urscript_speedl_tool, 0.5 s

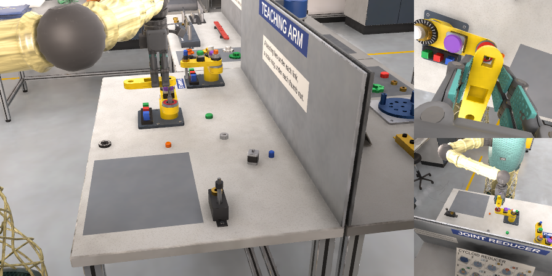R -148 458 1253, 0 100 0, 15 0 -99, 41. Base. Camera 652, -1 47 88, 100 2 0

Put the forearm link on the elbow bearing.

speedl(in_tool([-0.001, -0.001, 0.058, 0.00, 0.00, 0.00]), a=5)
rq_move(178)
set_base([0.000, 0.000, 0.000])
